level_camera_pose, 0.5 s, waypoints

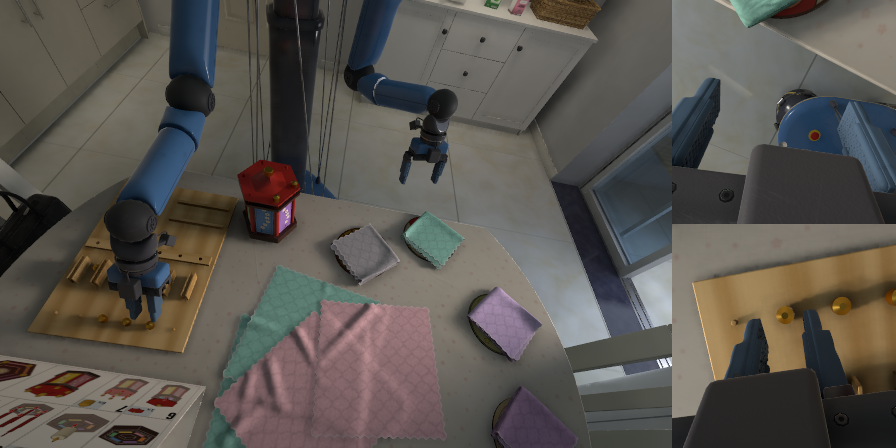R -295 709 234, -4 91 -42, -100 0 9, 30. L 356 662 667, 4 97 -26, -99 0 -16, 94. Base. Camera 768, 13 81 58, 99 -15 0
R426677309496591458400500509030 L589665417504597474401500484094 B500500500

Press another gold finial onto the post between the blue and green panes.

R426683306497591458400500507030 L589666417
